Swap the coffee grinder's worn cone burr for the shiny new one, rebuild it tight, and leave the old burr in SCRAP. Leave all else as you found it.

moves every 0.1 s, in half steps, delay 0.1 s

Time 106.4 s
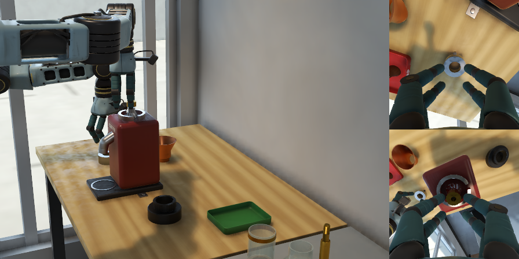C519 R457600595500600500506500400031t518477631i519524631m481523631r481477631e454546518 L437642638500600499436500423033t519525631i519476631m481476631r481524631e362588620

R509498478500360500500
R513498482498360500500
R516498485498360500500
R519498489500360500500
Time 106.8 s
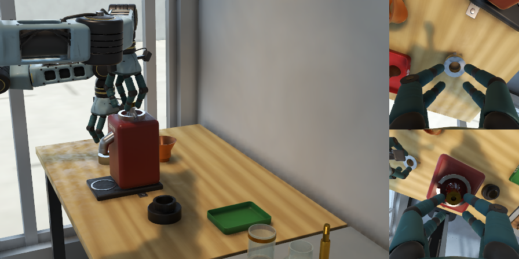C519 R459600591500600500583500444031t518477631i519524631m481523631r481477631e456546514 L437642638500600499436500423033t519525631i519476631m481476631r481524631e362588620

R519498493500360500500
R520498497500360500500
R520500501500364500500
R519500505500376500500
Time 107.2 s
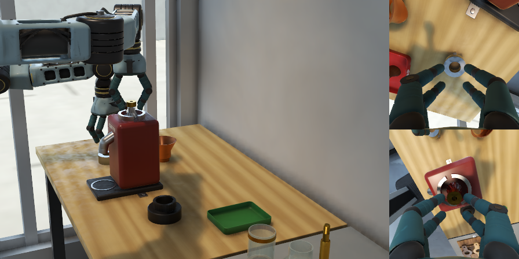C519 R462600590500600500598500521031t518477631i519524631m481523631r481477631e457545514 L437642638500600499436500423033t519525631i519476631m481476631r481524631e362588620

R513500506500396500500
R507498505500432500500
R502498502500464500500
hold
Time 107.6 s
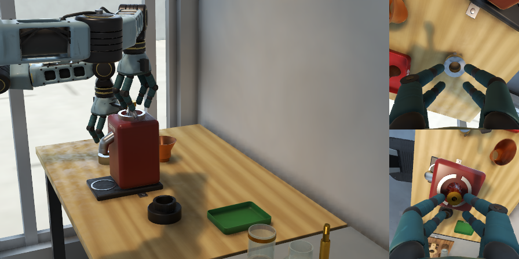C519 R465600591500600500574500567031t518477631i519524631m481523631r481477631e456545515 L437642638500600499436500423033t519525631i519476631m481476631r481524631e362588620

hold
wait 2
Rt500511500i500488500m500489500r500511500
R498498498500502500500t500507498i500491497m500491497r500510497
Rt500504500i500497500m500496500r500504500
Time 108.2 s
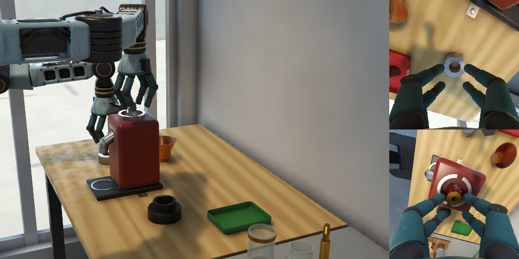C519 R465600592500600500570500572030t518477631i519524631m481523631r481477631e456545515 L437642638500600499436500423033t519525631i519476631m481476631r481524631e362588620

Rm500496500r500505500
Rt501500500i500501500
R497498496502504500500
R495500495502528500500t500507498i500490497m500493497r500508497
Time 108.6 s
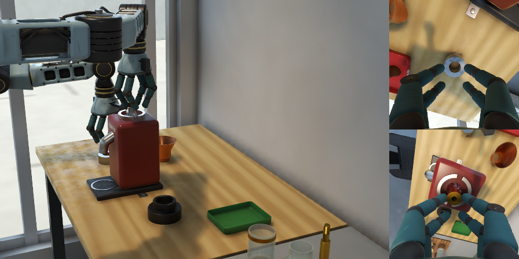C519 R465600592500600500570500571023t518481631i519520631m481515631r481485631e456545515 L437642638500600499436500423033t519525631i519476631m481476631r481524631e362588620

R491500491500558500500t500515494i500478491m500482491r500518490
R484500490500594500500t500513495i500481493m500485493r500515492
R480498491500620500500t500514495i500481493m500488495r500511494
R477498495500638500500t500516494i500477491m500487494r500513494
